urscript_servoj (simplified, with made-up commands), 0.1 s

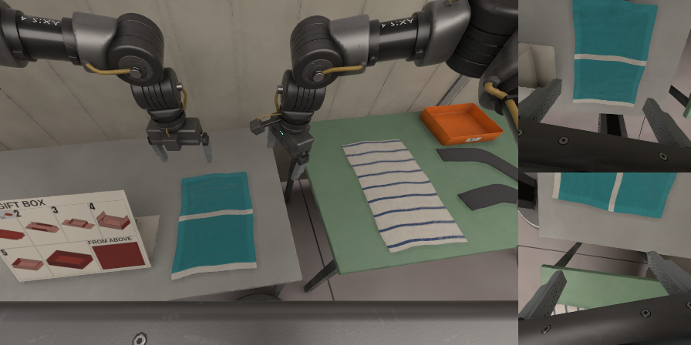R joints 103 12 -107 103 -69 10 61, 492 -63 1141, 0 9 -100, 87 50 4, 110. L joints 107 26 -112 109 -71 9 -9, 498 194 1141, 0 0 -100, -1 -100 0, 110. Torso joints 920. Base. Head 0 55. Camera 123 1 1605, 57 0 -82, 0 -100 0
right: servoj([1.8034, 0.2143, -1.8623, 1.7943, -1.1976, 0.1702, 1.0645])
right: rq_move(1)
left: servoj([1.8620, 0.4615, -1.9621, 1.9076, -1.2408, 0.1617, -0.1625])
left: rq_move(0)
set_torso([0.920])
set_base([0.000, 0.000, 0.0000])
set_head([-0.0013, 0.9591])

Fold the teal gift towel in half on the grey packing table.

right: servoj([1.8029, 0.2162, -1.8622, 1.7955, -1.1968, 0.1692, 1.0638])
left: servoj([1.8627, 0.4565, -1.9611, 1.9043, -1.2421, 0.1640, -0.1608])
set_base([0.000, 0.000, 0.0590])
